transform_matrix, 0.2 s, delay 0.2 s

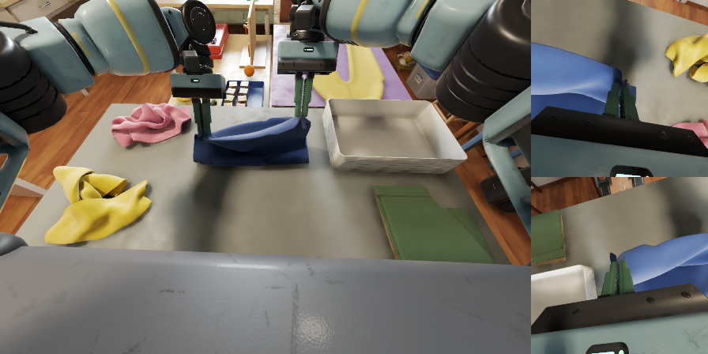R 528 -64 165, -61 0 -79, 0 100 0, 4. L 523 167 104, -61 0 -79, -1 100 0, 5. Base. Camera 204 3 425, 51 2 -86, 4 -100 0
right matrix: -0.789 0.000 -0.614 0.528 0.003 1.000 -0.004 -0.064 0.614 -0.005 -0.789 0.165; gripper: 0.004
left matrix: -0.789 -0.006 -0.615 0.523 -0.005 1.000 -0.004 0.167 0.615 0.000 -0.789 0.104; gripper: 0.005
base: 0.000 0.000 0.000

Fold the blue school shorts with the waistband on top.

right matrix: -0.791 0.000 -0.612 0.524 0.003 1.000 -0.003 -0.063 0.612 -0.004 -0.791 0.166; gripper: 0.000
left matrix: -0.790 -0.006 -0.613 0.521 -0.006 1.000 -0.002 0.167 0.613 0.002 -0.790 0.105; gripper: 0.000
